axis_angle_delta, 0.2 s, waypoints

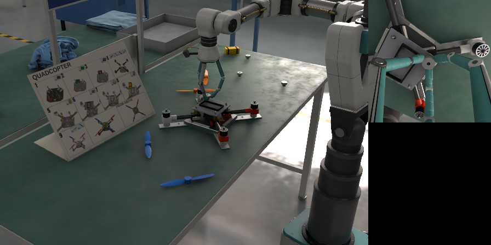R 501 158 87, 0 0 -100, 29 -96 0, 19, tips 0 -18 199, 13 7 199, -14 7 199. Base. Camera -512 1300 817, 62 -62 -49, -71 -71 0

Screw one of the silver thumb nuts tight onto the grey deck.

position: -0.1 0.0 0.2; rotation: -0.02 -0.03 1.00 13.0; gripper: 2.1; thumb: 0.0 -0.1 0.0; index: 0.1 0.1 0.0; middle: -0.1 0.1 0.0
